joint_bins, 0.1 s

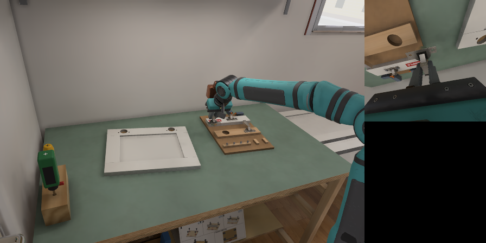R joints -9 4 102 -13 48 28, 785 79 920, 46 -10 -88, 21 98 0, 15. Base. Camera -92 748 1512, 75 -43 -50, -45 -89 8

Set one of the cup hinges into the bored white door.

123 133 122 124 131 136 0 128 128 128
